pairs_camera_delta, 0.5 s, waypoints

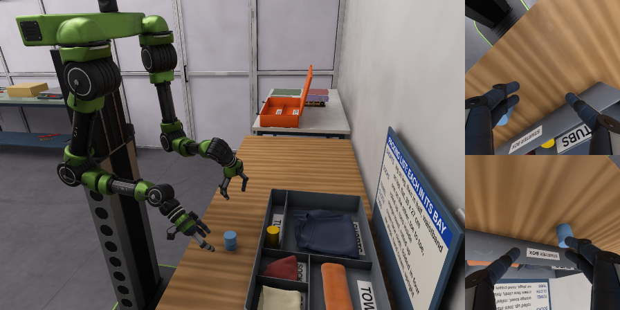R -88 303 1072, 61 63 49, -30 -39 87, 69, tips 0 -44 145, 12 42 147, -12 43 147. L 10 161 1308, 5 90 43, 84 -27 47, 71, tips 0 45 146, 12 -44 146, -12 -44 147. Base. Camera 849, -5 -90 -42

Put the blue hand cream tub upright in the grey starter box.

R: position x=+9 y=+24 z=-146 rotation rx=-5.3 ry=-7.0 rz=+16.8 grip=+1 thumb thumb_x=+0 thumb_y=+0 thumb_z=+0 index index_x=+0 index_y=+0 index_z=+0 middle middle_x=+0 middle_y=+0 middle_z=+0 | L: position x=-24 y=+103 z=-128 rotation rx=-0.2 ry=+4.5 rz=+2.6 grip=+1 thumb thumb_x=+0 thumb_y=+0 thumb_z=+0 index index_x=+0 index_y=+0 index_z=+0 middle middle_x=+0 middle_y=+0 middle_z=+0 | base forward=+0 left=+0 turn_left=+0.0
